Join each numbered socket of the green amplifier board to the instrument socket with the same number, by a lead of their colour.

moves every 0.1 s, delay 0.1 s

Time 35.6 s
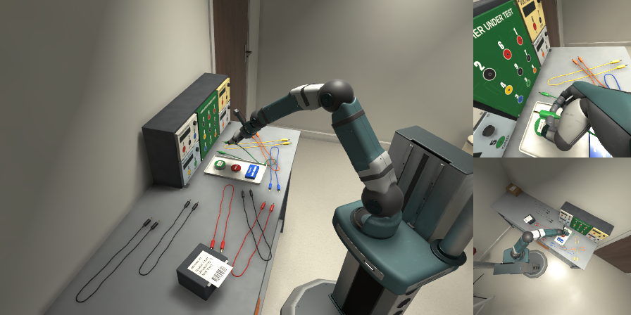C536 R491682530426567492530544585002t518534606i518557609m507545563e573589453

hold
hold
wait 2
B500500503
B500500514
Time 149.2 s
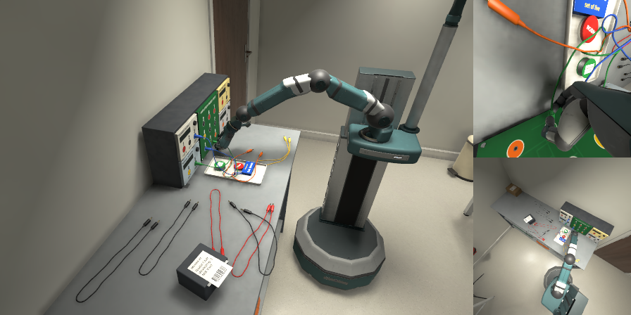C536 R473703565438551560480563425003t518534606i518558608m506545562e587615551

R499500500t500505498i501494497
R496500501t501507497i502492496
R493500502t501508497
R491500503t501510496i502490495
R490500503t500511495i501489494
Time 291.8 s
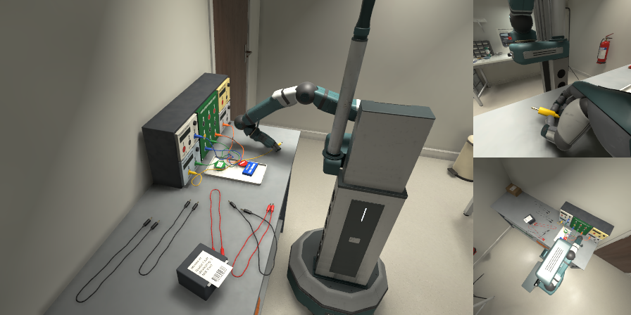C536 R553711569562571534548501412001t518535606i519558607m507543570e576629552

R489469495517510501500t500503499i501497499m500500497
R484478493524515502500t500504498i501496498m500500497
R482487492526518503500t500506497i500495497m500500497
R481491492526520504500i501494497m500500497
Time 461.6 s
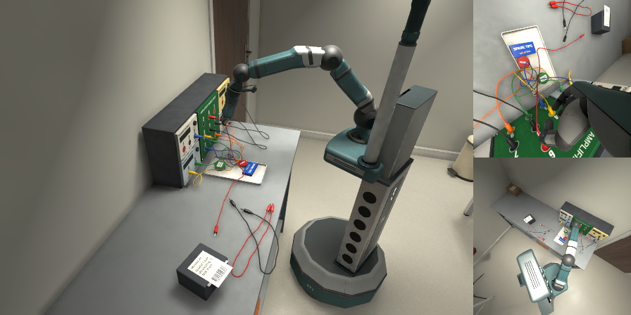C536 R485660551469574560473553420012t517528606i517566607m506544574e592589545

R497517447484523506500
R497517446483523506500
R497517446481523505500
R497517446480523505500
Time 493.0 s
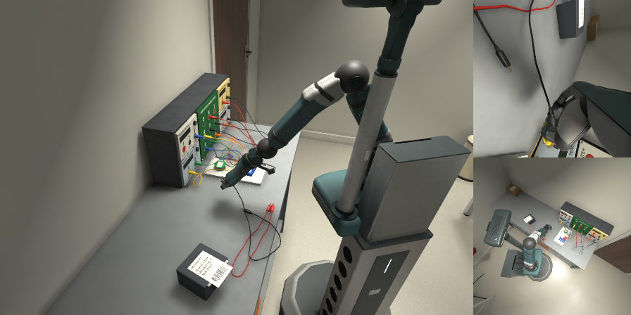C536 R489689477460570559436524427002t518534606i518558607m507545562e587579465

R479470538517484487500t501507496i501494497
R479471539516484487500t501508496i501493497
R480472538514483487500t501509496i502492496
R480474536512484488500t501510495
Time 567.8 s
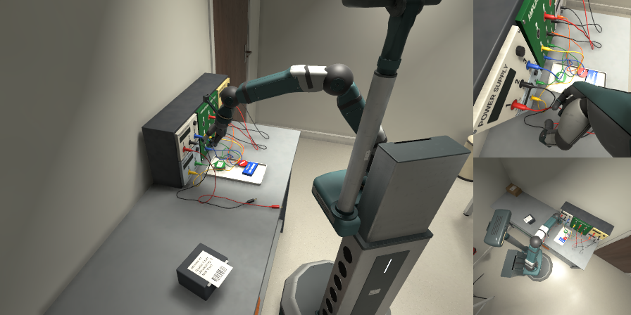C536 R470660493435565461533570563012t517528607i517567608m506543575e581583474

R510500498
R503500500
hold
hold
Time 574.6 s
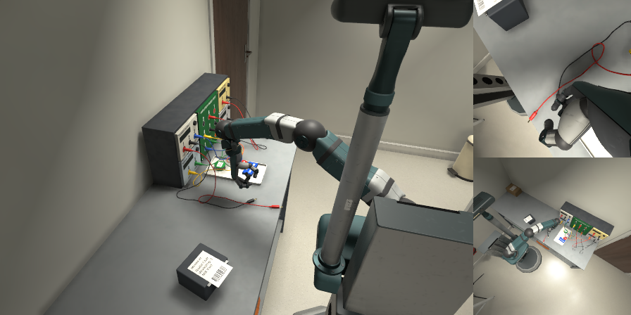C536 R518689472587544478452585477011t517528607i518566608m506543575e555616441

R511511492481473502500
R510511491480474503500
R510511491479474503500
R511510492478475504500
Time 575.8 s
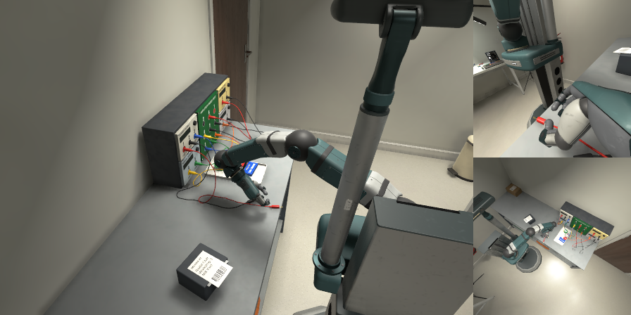C536 R531703463574566515514507401011t517528607i518566608m506544575e550624439

R502502499494496501500
hold
hold
R505506500501501500500
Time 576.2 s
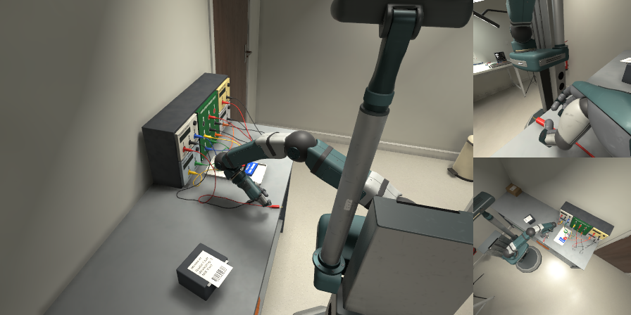C536 R532704463572568514519499402011t517528607i518566608m506544575e549625439

R510512499
R511515499500502500500
R510515500
R507514500
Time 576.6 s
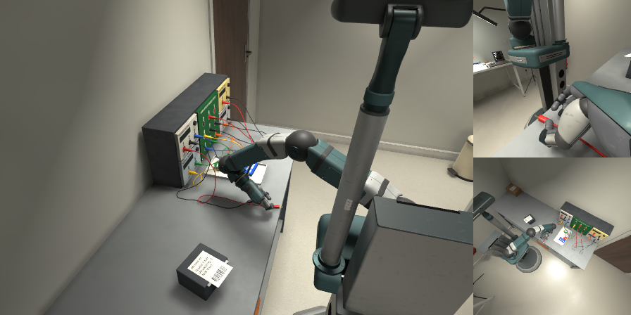C536 R536709462572568513517500401011t517528607i518566608m506544575e550625440

R504513500
R502512500
R501510500t501504500i500495500
R500507500
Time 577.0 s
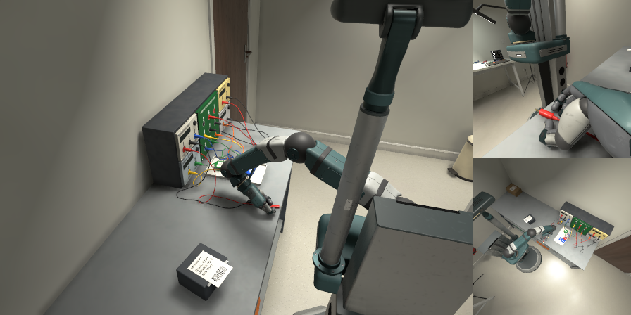C536 R537715462572568512516500401011t517528607i518566608m506544575e550628442

R500504500501500500500i500494500
Rt499503500i500495500
Ri500495500
Rt499502499i500495500
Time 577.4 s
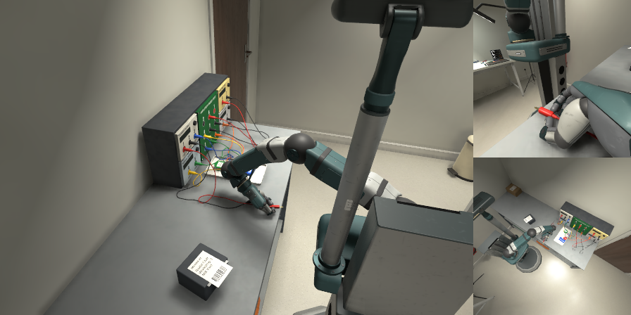C536 R537716462572568512516500401004t518532607i518559608m506544575e549629442

Rt499500499i500498500
Rt500505497i501495497m500500497
Rt501509496i502491496
R499502500t501510495i502490495m500500497
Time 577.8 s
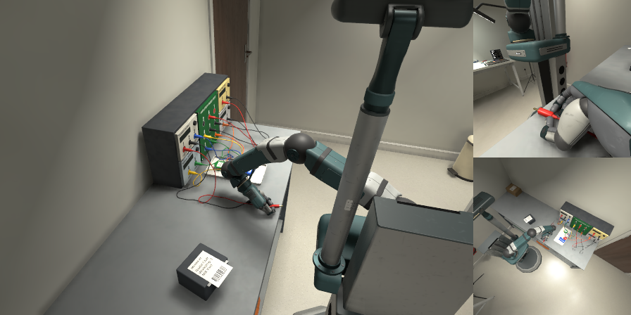C536 R537716462572568512516500401002t518533606i519557607m506544574e550629442

R497494500502501500500m500500497
R494485500504501501500t500510496
R491473500506502501500t500508497i501491496m500500497
R489465501509503501500t500505498i501494497m500500497
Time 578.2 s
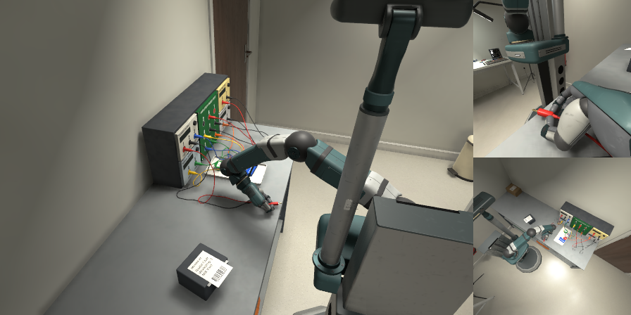C536 R536711463572568514515504401001t518534606i519557608m506544571e550626441

R487464502513507500500i501495497m500500497
R485466502518510499500t500505498m500500497
R483470502522515499500t500506498i501493497m500500497
R482473503524518499500t500507497i501492496m500500497
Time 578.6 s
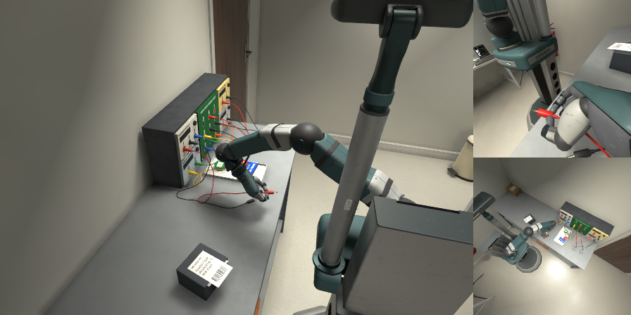C536 R529696464574564520503526404002t518534606i518557608m506545568e552617437

R482477504525521500500t501508496i502491495m500500497
R483480504524523501500t501509496i502490495m500500497
R484482504523524501500t501510495i502489494
R485482504521525502500t501511495
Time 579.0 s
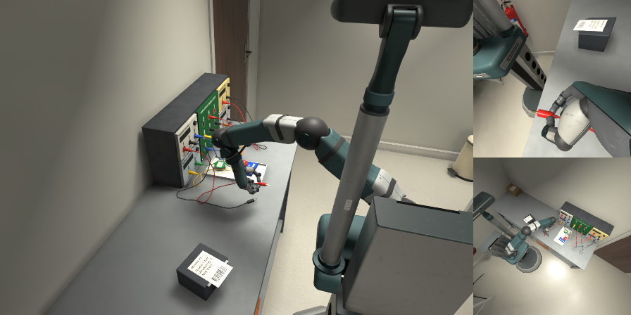C536 R522686465580557517474559423001t517534606i519557609m506545564e554610434

R485482504520526502500m500500499
R485482505519527503500
R486484505518527504500
R487484505517528504500
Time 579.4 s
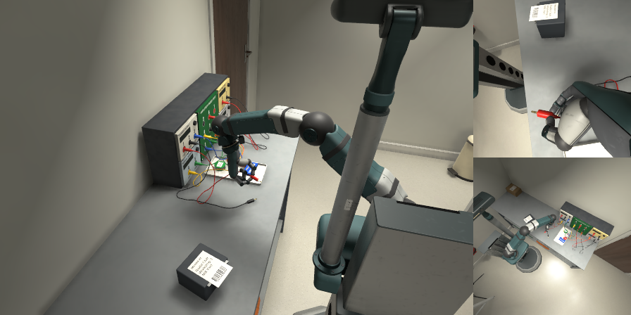C536 R515678467582557501448575460001t517534606i518557609m506545563e557606433

R488484506515529505500
R488485506514529505500
R489486505513530506500
R489486505512530507500
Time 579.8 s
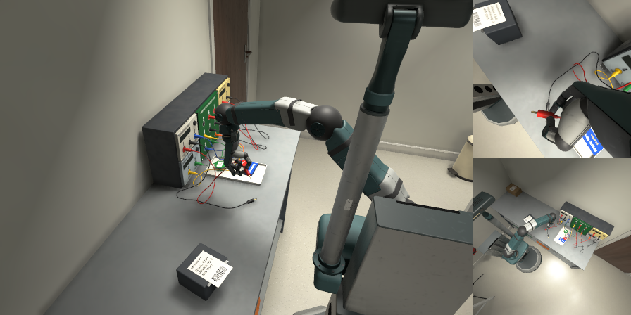C536 R509672468573565480435576505001t517534606i518557609m506545563e561600431

R489486505511530507500
R490486505510531508500
R491487505509531509500
R491487505508531509500
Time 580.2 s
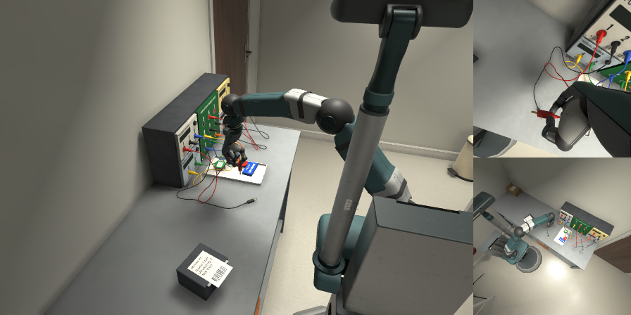C536 R503666470551577461439564546001t517534606i518557609m506545563e567594428

R491488505506531510500
R491489504506531511500
R492488504505530512500
R493488504503530512500
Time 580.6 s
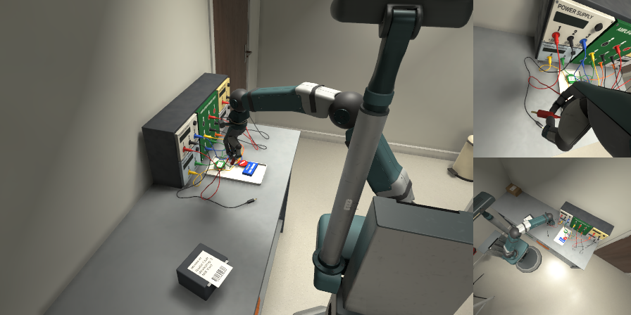C536 R498662471517586452459550576001t517534606i518557609m506545563e573587424

R492489504502530513500
R491490503501530514500
R492490502500530515500
R493490503499529516500t502510496
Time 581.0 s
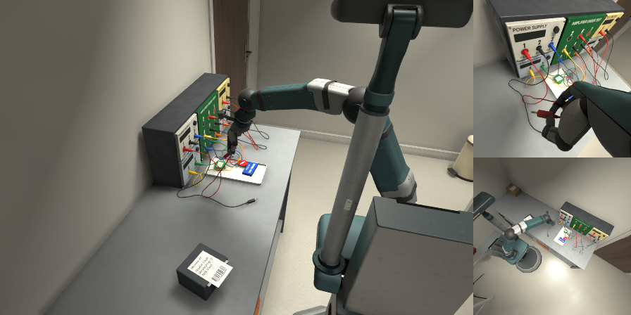C536 R493657473478587455488543589001t517534606i518557609m506545563e580581420

R493491503498526515500t502511495i502489493
R493493502498522514500t502508497i502491495
R495495501498516511500t501505498i501494497
R497496501498511507500
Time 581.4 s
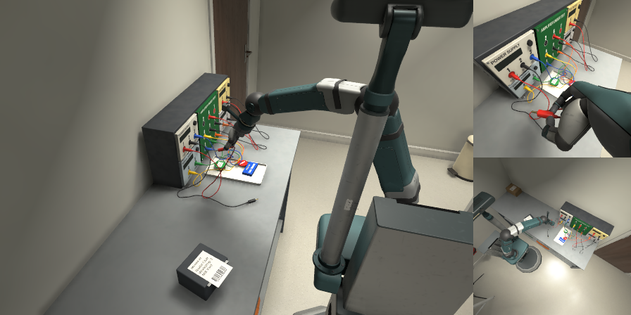C536 R488653474445577467511546588001t517534606i518557609m506545563e585578415

hold
R500499500500501501500
hold
hold
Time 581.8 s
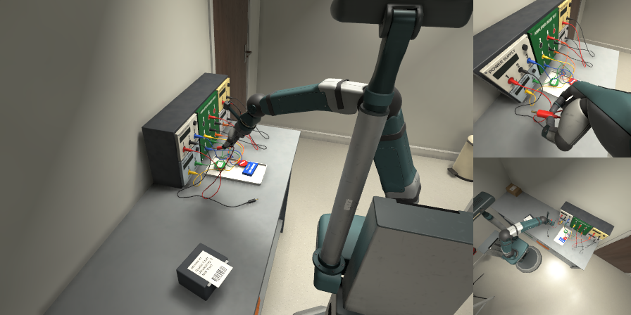C536 R487652475440574470515548587001t517534606i518557609m506545563e586577414

R500500501
B506500500
B515500499
B526500498
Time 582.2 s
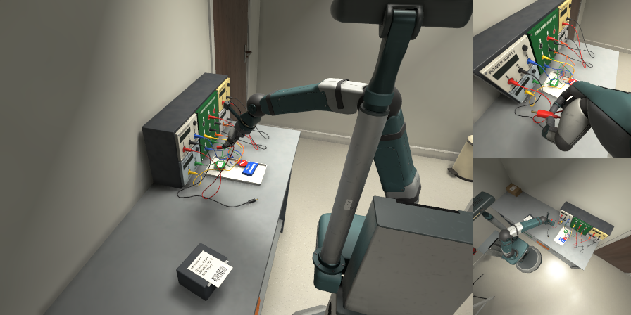C536 R487652476440574470515547587001t517534606i518557609m506545563e587577415

B536500498
B545500497
B552500497
B559500496
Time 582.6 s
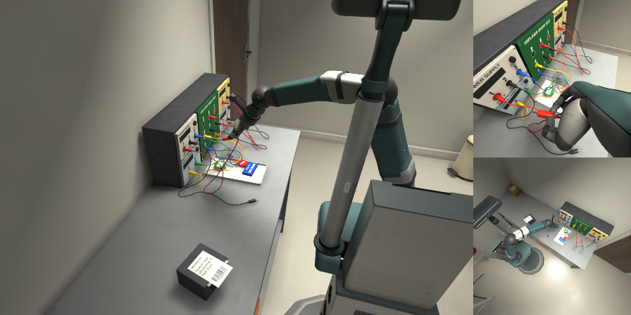C536 R493652493439574471516547587001t517534606i518557609m506545563e591577429

B563500496
B565500496
B566500496
B566500496
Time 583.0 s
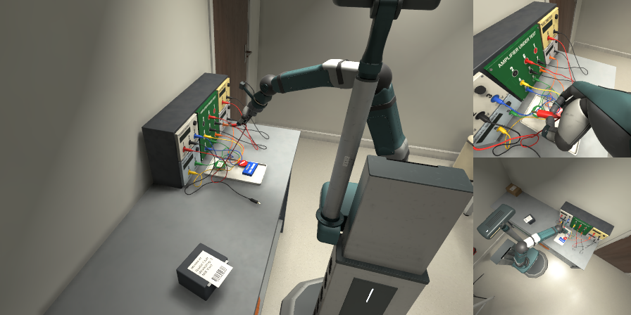C536 R501652522439574471517548586001t517534606i518557609m506545563e599577456

B563500496
B558500496
B551500496
B543500497
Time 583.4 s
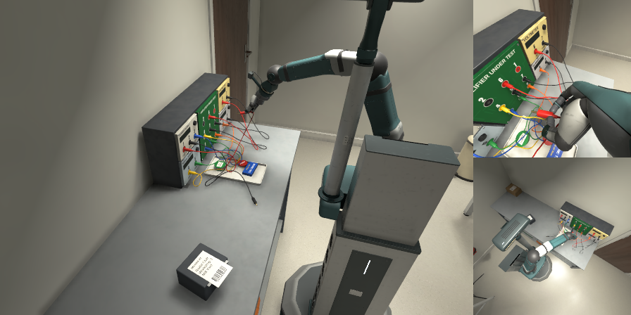C536 R510652549439574472518548586001t517534606i518557609m506545563e607577483

B534500498
B525500499
B514500499
hold
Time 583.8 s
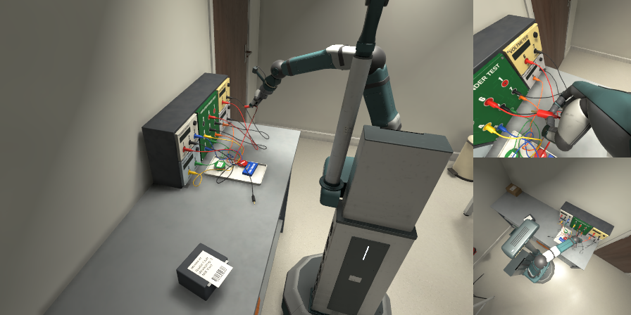C536 R515652563439574472518548586001t517534606i518557609m506545563e612577498

hold
hold
hold
hold
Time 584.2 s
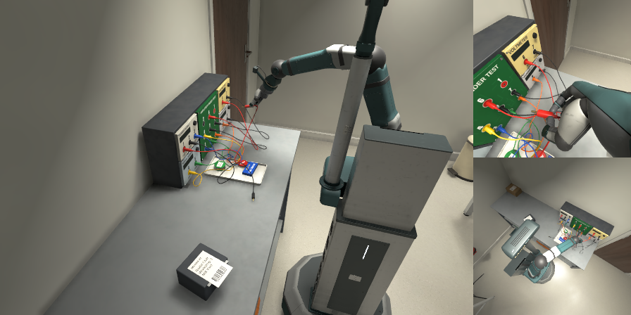C536 R515652563439574472518548586001t517534606i518557609m506545563e612577499

hold
hold
hold
R494504504500501501500
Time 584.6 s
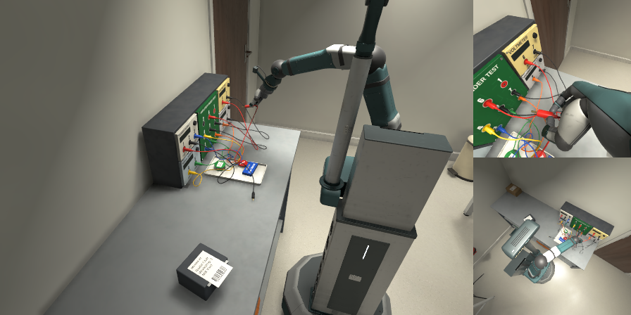C536 R515652563439574472518548586001t517534606i518557609m506545563e612577499

R486508509500503502500
R477513514499505504500
R471517518499506505500
R467519520499506505500t501506498i502493496
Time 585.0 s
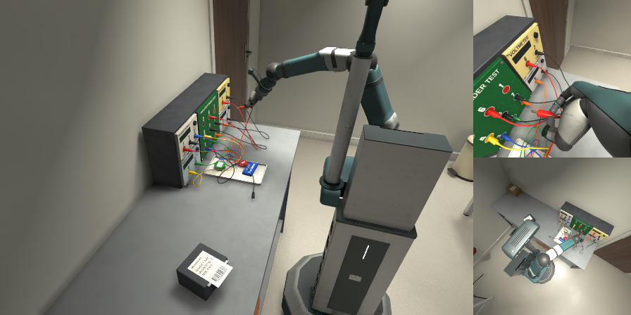C536 R507656568434571475521549585001t517534606i518557609m506545563e607580502

R465519520499506505500t501507497i502492495
R469517517499505505500t501508496i502491494
R475513513499503503500t501509496i501490494
R477511510499502502500t501510495i501489493
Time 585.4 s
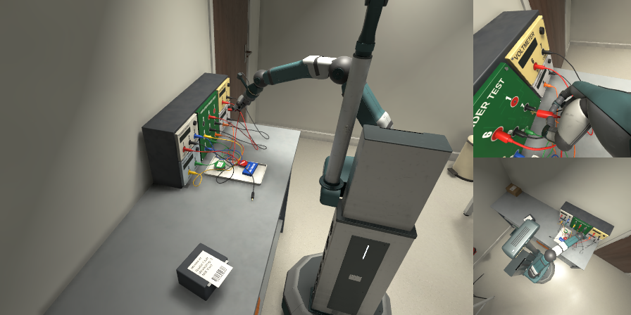C536 R493664576428566478524552582001t517534606i519556609m506545563e596590510

R477510509t502511495
R480509507
R485506505500500501500
R492503502t501509496i502490495
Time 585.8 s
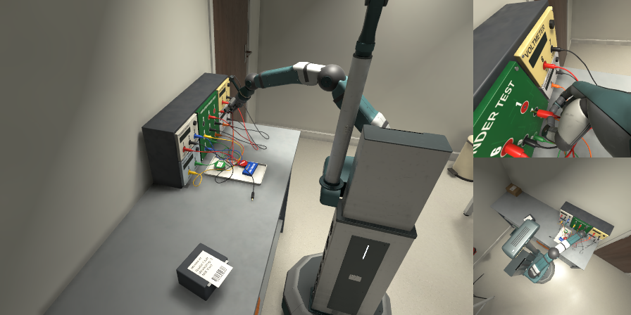C536 R484668579427565478524554581001t517534606i518556609m506545563e588598515

R497501500t501508496i502491495
Rt501505498i501494497
hold
hold
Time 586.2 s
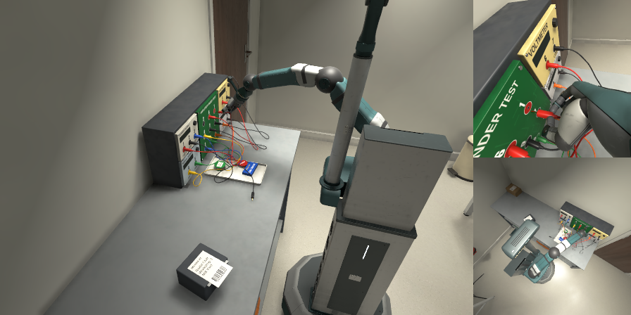C536 R482669580427565478524554581001t517534606i518556609m506545563e586600516

hold
hold
R501499500
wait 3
R500500501499504502500
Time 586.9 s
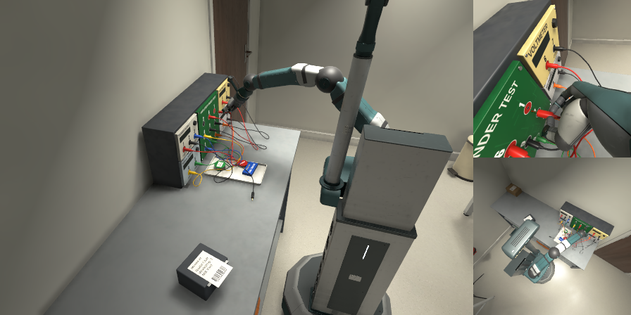C536 R482669580427565479524554581001t517534606i518556609m506545563e586600515

R500500501498507505500
R498500501498506504500
R495500501499503502500
R493500502
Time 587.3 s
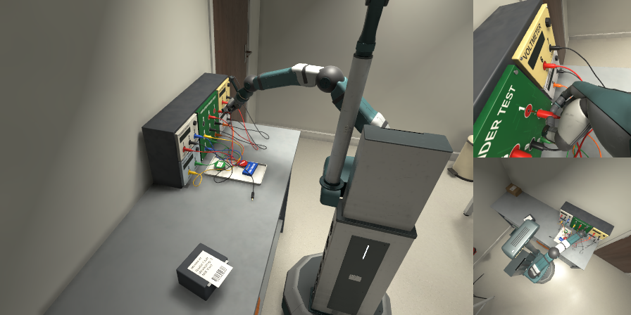C536 R481668580422560483527557578001t517534606i518556609m506545563e587600515

R494500502
hold
R499500500
hold
